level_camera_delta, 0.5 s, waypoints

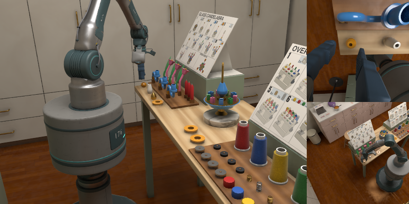R -88 504 1707, 0 100 -4, -1 -4 -100, 52. Base. Camera 1330, -2 36 93, 100 5 0

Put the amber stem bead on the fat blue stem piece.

R508551506501500500489
